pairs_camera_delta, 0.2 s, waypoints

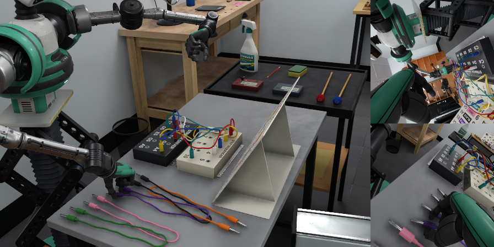R -211 211 1215, -3 87 50, 46 -43 78, 8, tips 15 31 125, 15 64 126, 7 43 68, -10 41 60, -22 40 55. L 58 -248 1506, 27 77 -58, 96 -17 21, 8, tips 15 -30 124, 15 -63 125, 6 -43 74, -10 -40 66, -22 -39 59. Base. Camera 1550, -7 -89 -46

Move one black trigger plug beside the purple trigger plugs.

R: position x=+0 y=-6 z=-3 thumb thumb_x=+0 thumb_y=+0 thumb_z=+0 index index_x=+0 index_y=-1 index_z=+0 middle middle_x=-1 middle_y=+0 middle_z=+2 ring ring_x=+0 ring_y=-1 ring_z=+4 little little_x=+1 little_y=+0 little_z=+2 | L: position x=+0 y=+0 z=+0 grip=+1 thumb thumb_x=+0 thumb_y=+0 thumb_z=+0 index index_x=+0 index_y=+0 index_z=+1 middle middle_x=+0 middle_y=+0 middle_z=+0 ring ring_x=+0 ring_y=+0 ring_z=-1 little little_x=+1 little_y=-1 little_z=-1 | base forward=+0 left=+0 turn_left=+0.0
